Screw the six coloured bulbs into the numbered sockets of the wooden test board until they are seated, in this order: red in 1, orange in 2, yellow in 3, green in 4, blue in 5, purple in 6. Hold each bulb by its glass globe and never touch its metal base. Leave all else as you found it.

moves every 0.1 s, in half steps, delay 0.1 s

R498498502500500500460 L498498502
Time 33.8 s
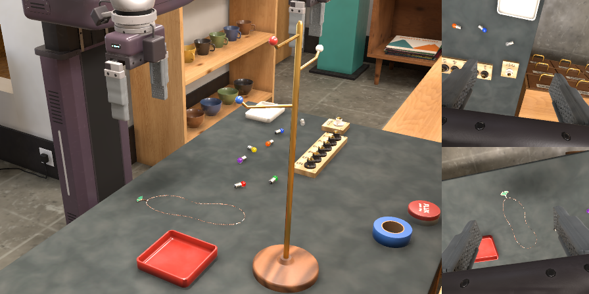C527 R469590464500600500549500587094e449478503 L546585544500600501550499587094e512484585

R511504505500490500460 L508498511500498500500
R529514506500476500460 L520498525498492500500
R552526511500460500468 L539498543498486500500
R573538514500450500500 L553498559498482500500
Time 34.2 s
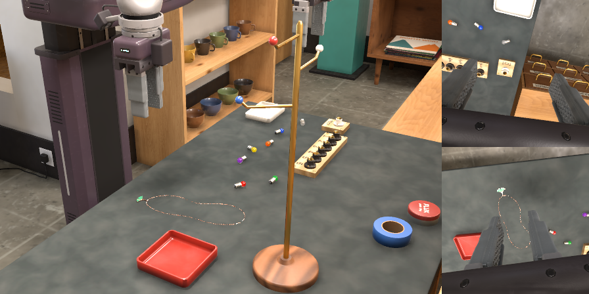C527 R473593465500600500539500592022e451479502 L549585547500600500547500588094e513484587

R585544514498448500500 L560500568500478500500
R585548514498450498500 L561500570500478500500
R583550514500452498500 L554498563500480500500
R583550514500454498500 L544498552502484500500
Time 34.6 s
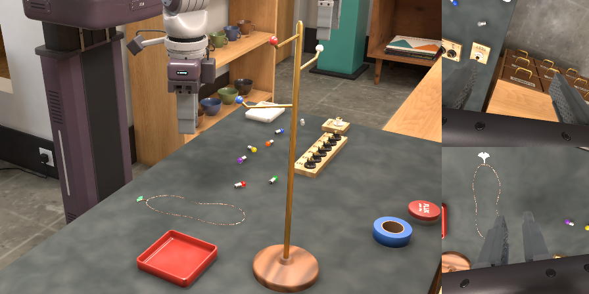C527 R491603468499600500503500600022e463489501 L562585560499600499533501595094e519483594

R583554512500454498500 L532498540502488498500
R581556513500454498500 L522498527500492498500
R568554512500458498500 L512498516500494500500
R554548508500466498500
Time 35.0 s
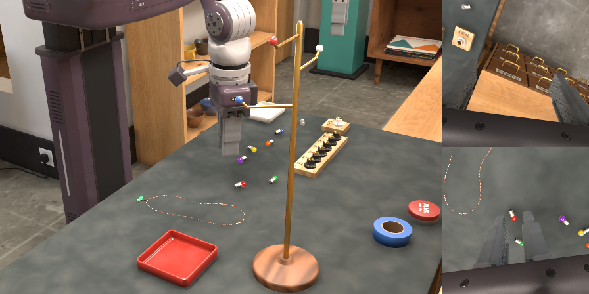C527 R508615470499600500469499595022e475502501 L568585567500600499525501597094e523484598

R535538505500478498500
R519528503499490496500
R508516503497496496500
hold
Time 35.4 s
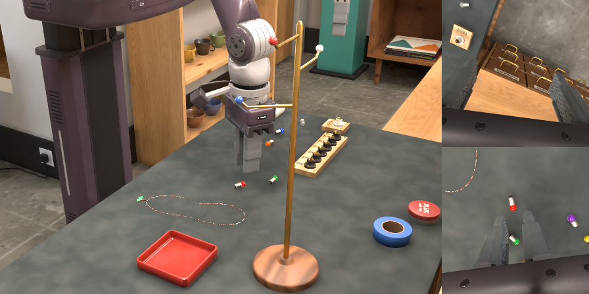C527 R515622471500600500457499590022e480512501 L568585568499600500524500597094e524484599

R498498502500500500500
hold
hold
L498498502
hold
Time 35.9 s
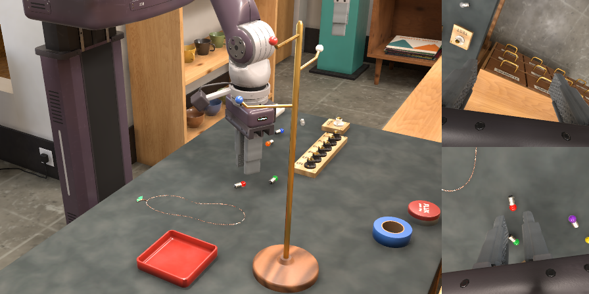C527 R515623471500600500456500590022e480513501 L568585568499600500524500597094e524484599

hold
R498496502 L497496505
hold
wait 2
R500506502500498500495
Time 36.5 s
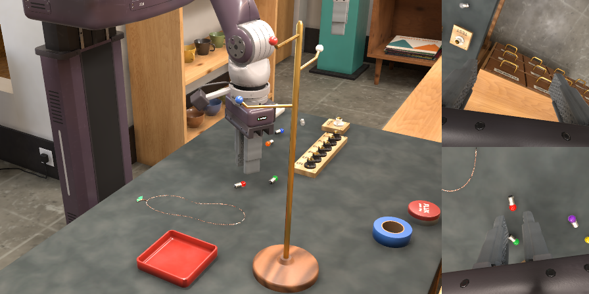C527 R515623471500600500456500590022e480512501 L568584568499600500524500597094e523483599

R502516502
R502522502500498500500
R502524502
R500522502
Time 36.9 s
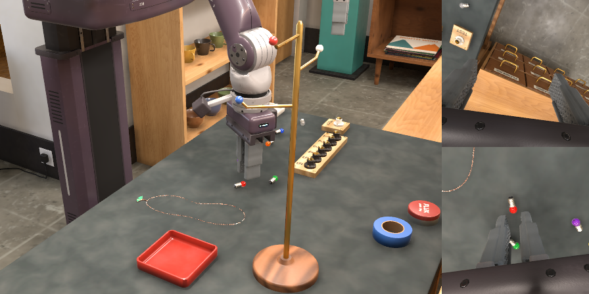C527 R515627471499600501455499589017e481517501 L568584568499600500524500597094e524484599

R498518502
R498514502
R498508502
R500502500
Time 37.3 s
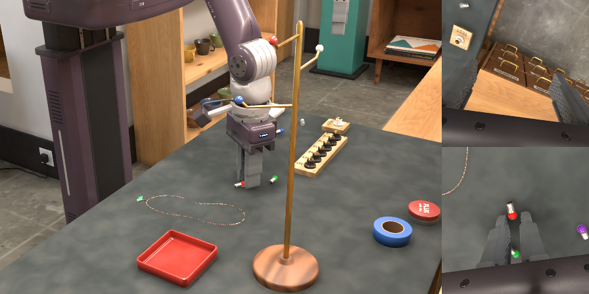C527 R515631471500600500455499589017e482519501 L568584568499600500524500597094e523484599

hold
hold
R498498502
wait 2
R498498502500498500497
R498498502500498500496
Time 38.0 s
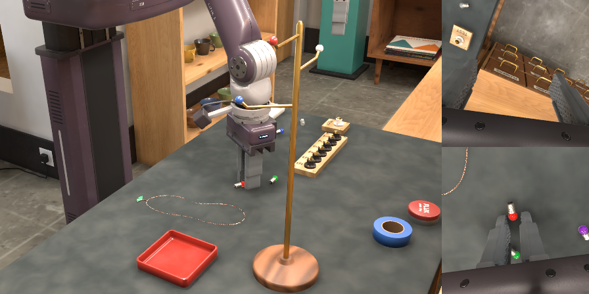C527 R515631471500600500455500589017e482520500 L568584568499600500524500597094e524484599

hold
R498498502498500500497
hold
R500498500500500498497
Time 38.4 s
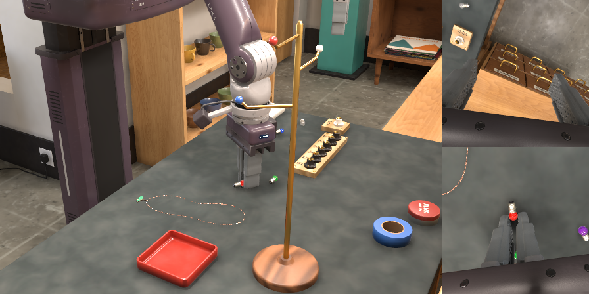C527 R515631471500600500454500589010e482520501 L568584568499600500524500597094e524484599

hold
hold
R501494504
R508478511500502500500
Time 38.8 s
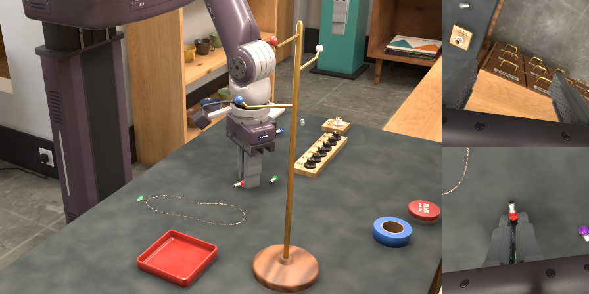C527 R516631471500600500454500589010e482520500 L568584568499600500524500597094e524484599

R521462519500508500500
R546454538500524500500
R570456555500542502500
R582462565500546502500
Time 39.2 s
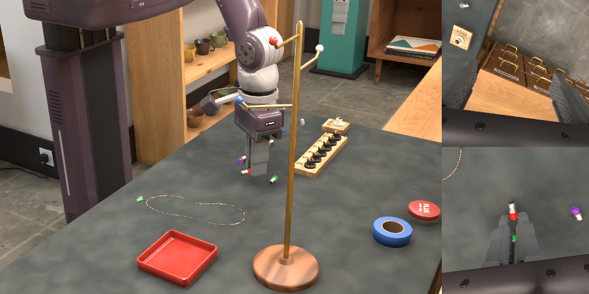C527 R521625475501600500462500592010e484515504 L568584568500600500524500597094e524484599

R585472569500540500509
R589476568500536498500
R587480568500536498500
R587484568499538496500
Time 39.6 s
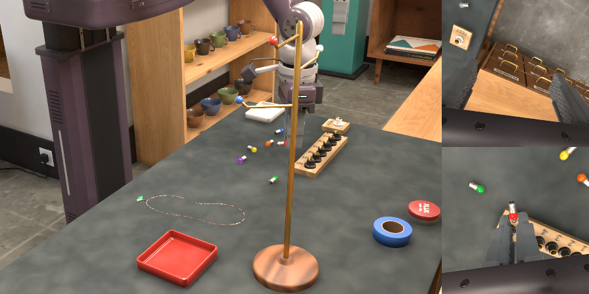C527 R539618489499600499492501600010e492516515 L568584568499600500524500597094e523484599

R589486568499540492500
R591488568498538486500
R586490564497534480500
R570494553493518465500
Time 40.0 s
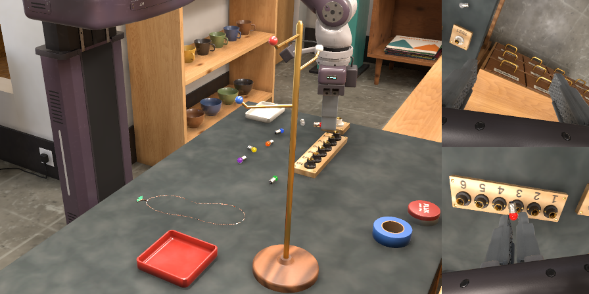C527 R560615506505600498523501597010e500524527 L568584568499600500524500597094e523483599

R550496537489502451500
R525496521486496441500
R507498507483498438500
R500500502481498436500
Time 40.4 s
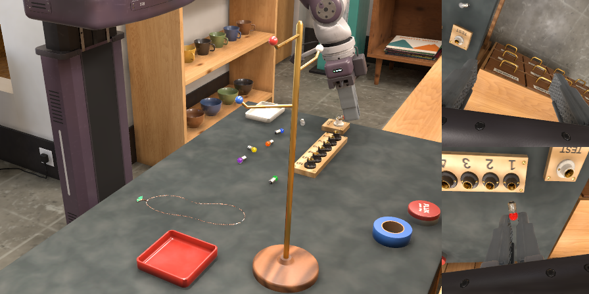C527 R570615513534594491527500596010e499516531 L568584568499600500524500597094e523483599

R498500500481498438500
R496500499484500446500
R496500499488500455500
R496502499491500469500
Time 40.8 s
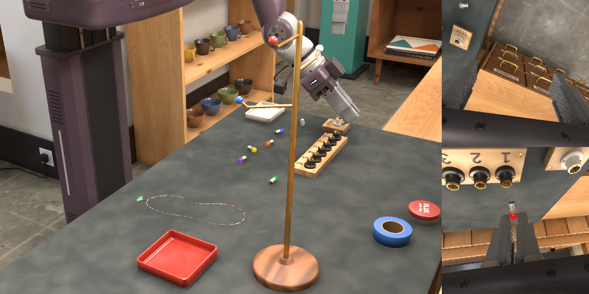C527 R570615513569569481527500596010e496515533 L568584568499600500524500597094e524484599

R496502499493500479500
R496500499
R496500501497500496500
hold
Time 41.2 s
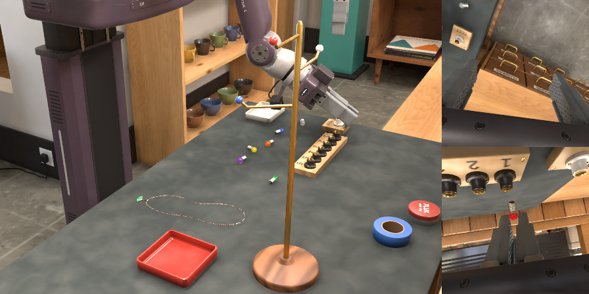C527 R570616513580556478527500596010e495521533 L568584568499600500524500597094e524484599

hold
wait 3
R498498498
hold
hold
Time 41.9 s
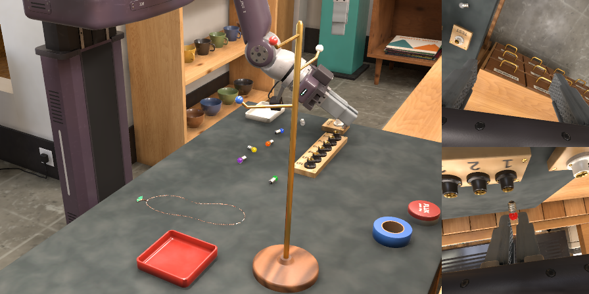C527 R570616512580556478527500596010e495521533 L568584568499600500524500597094e524484599

hold
R500514502492494501500
R501528504486490504500
R499522504490492501500
R494508503496496501500
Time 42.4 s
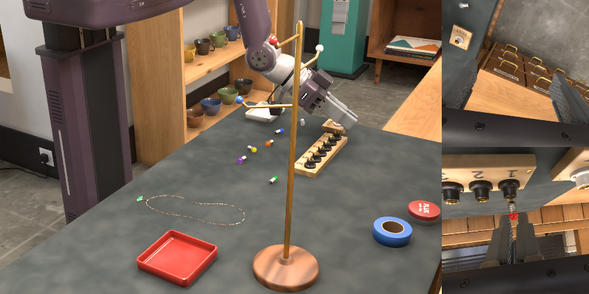C527 R570620513580556478523506597010e496525533 L568584568499600500524500597094e524484599

R488498504
R486492504
R488490504
R490492503
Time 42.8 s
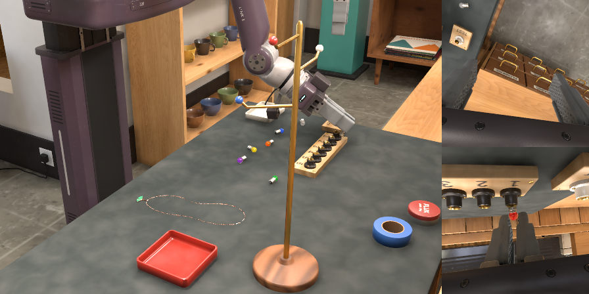C527 R569620513580556478522507597010e496524533 L568584568499600500524500597094e524484599

R492492503
R496490501
R494486501
R490486503
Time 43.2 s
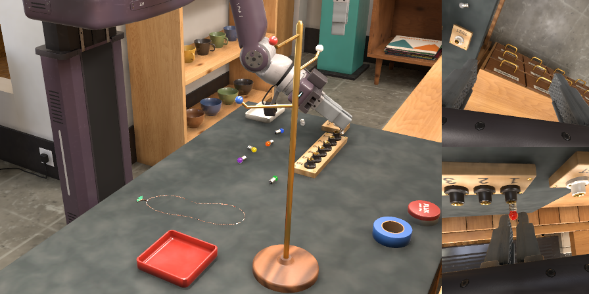C527 R567619514580556478522507597010e495522533 L568584568499600500524500597094e524484599

R486492504
R486496504
R490502503
R494508501
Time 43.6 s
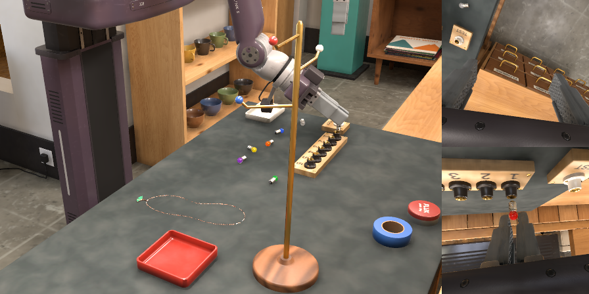C527 R565617514580556478522507597010e495520533 L568584568499600500524500597094e524484599

R496508501
R498506500
hold
hold
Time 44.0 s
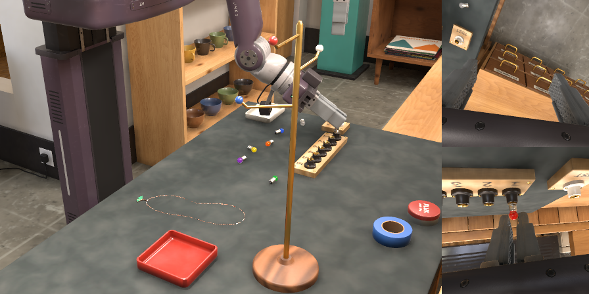C527 R565619514580556478522507597010e495522533 L568584568499600500524500597094e524484599

hold
R498500500500500500513
hold
hold
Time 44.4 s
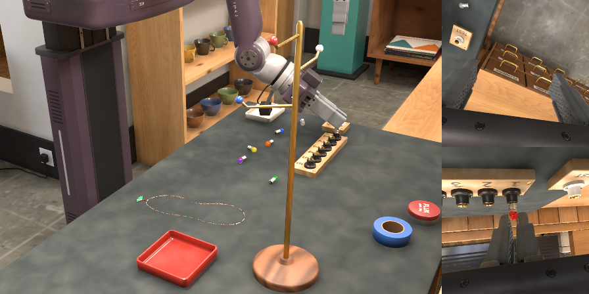C527 R565619514580556478522507597023e495522533 L568584568499600500524500597094e524484599

hold
R498496500500500502500
R498498500506502511500
R496500501512504525500
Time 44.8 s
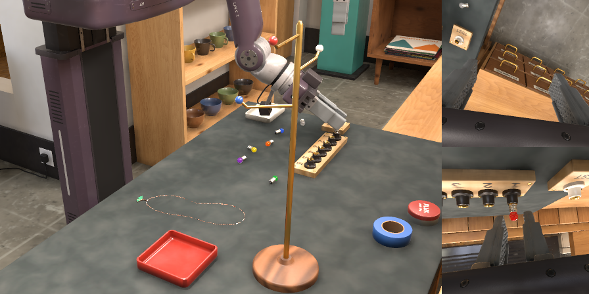C527 R565619514579557478522507597023e495522533 L568584568499600500524500597094e524484599

R496500501518506538500
R494500501521508546500
R494500499520508552500
R494502501518504552500
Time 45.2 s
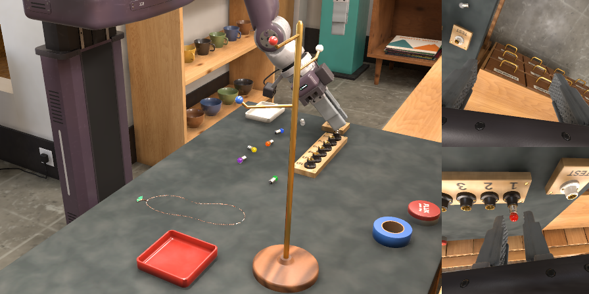C527 R564620514559579484526501597023e495515533 L568584568499600500524500597094e524484599

R494502503516502554500
R492502499514500555500
R493502497514500553500
R494504499513494549497
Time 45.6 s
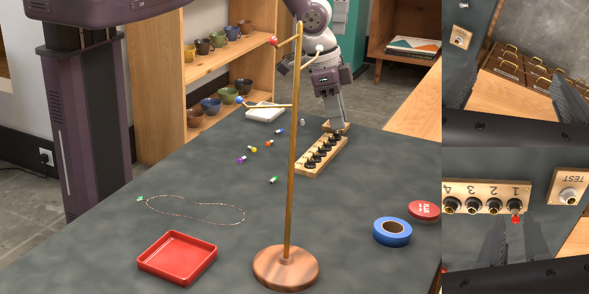C527 R563620514524597493526500596023e498517532 L568584568500600500524500597094e523484599

R492502501503454534500
R494502503496414515500
R496502503496408503500
R498502500496430501500
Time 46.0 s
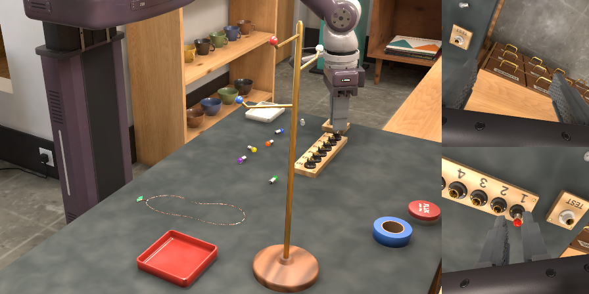C527 R563621514505600499479503598020e501529531 L568584568499600500524500597094e523483599

R498500500498460500500
R498500500
hold
R496498501
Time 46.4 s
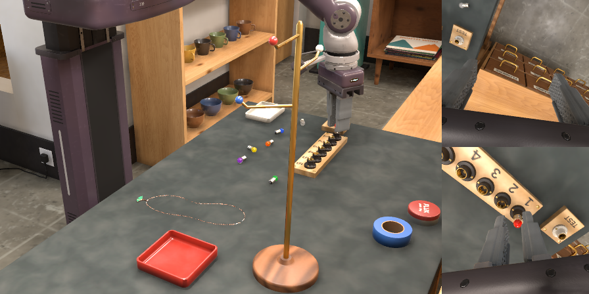C527 R563622514505600499462503592020e501530531 L568584568499600500524500597094e523484599

hold
hold
R497498505
R497500507500498500497
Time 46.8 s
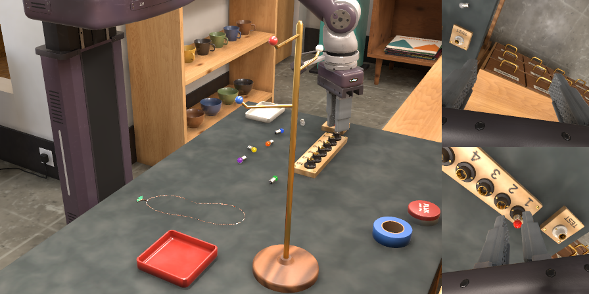C527 R563622515505600499462503592020e501529531 L568584568499600500524500597094e523484599

hold
hold
R496496501500500500497
hold
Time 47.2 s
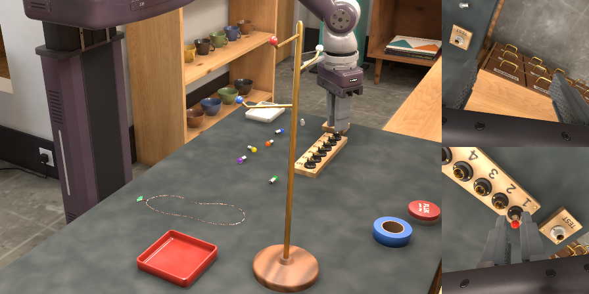C527 R562622515505600499461503592014e501529531 L568584568499600500524500597094e523484599

R498498500500500500497
hold
R498498500500500500497
hold
